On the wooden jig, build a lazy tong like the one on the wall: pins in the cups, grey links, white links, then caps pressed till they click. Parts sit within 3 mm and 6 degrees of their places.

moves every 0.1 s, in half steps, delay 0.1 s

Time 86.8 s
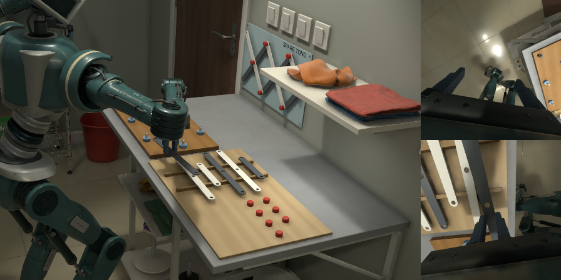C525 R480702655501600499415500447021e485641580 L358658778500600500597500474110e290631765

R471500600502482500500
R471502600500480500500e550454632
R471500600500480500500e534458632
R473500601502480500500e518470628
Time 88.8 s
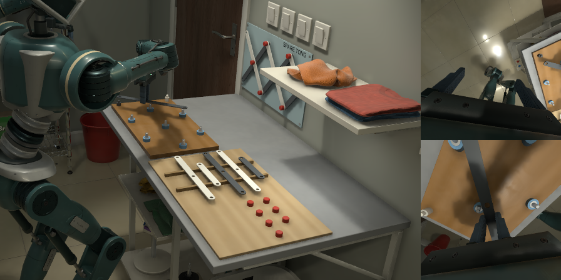C525 R447702765500600499473499404021e468635695 L358658779500600500597500474110e290631765

R501512515
hold
R502500500500500500500
hold
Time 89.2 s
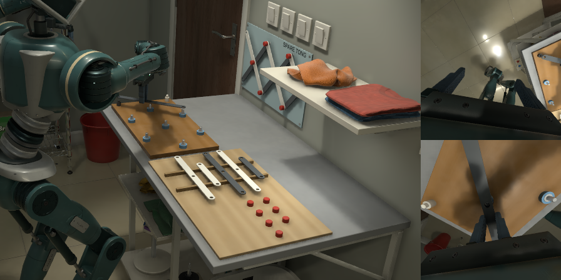C525 R445705770500600500473500404021e462638698 L358658779500600500597500474110e290631765

hold
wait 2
R502502500
R501506502
R500508502
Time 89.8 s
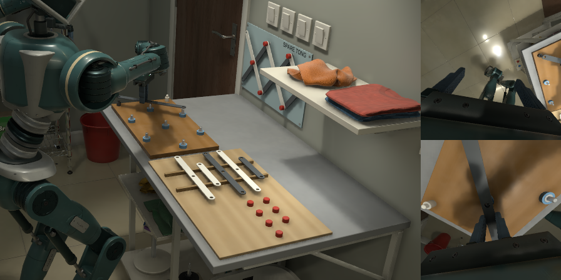C525 R446705770500600500473500404021e462638698 L358658778500600500597500474110e290631765

R500508502
R500506500
R500506500
R500508500
